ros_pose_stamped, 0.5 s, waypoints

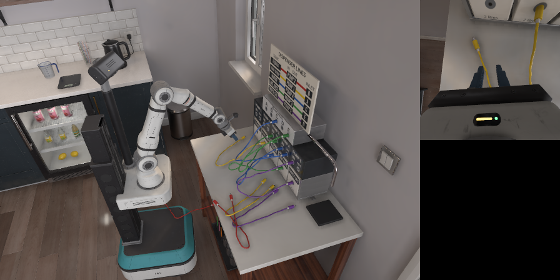R 586 171 858, 45 17 -87, 35 -94 -1, 28. Base. Camera 334 -1244 1997, 6 78 -63, 99 -12 -6
pose: {position: {x: 0.5859, y: 0.1709, z: 0.8581}, orientation: {x: -0.953, y: -0.171, z: -0.247, w: 0.047}}
gripper: {position: 0.0282}
base: {forward: 0.0000, left: 0.0000, turn_left: 0.000}

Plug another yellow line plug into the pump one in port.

pose: {position: {x: 0.6138, y: 0.1788, z: 0.8514}, orientation: {x: -0.951, y: -0.171, z: -0.253, w: 0.048}}
base: {forward: -0.0001, left: 0.0000, turn_left: 0.000}
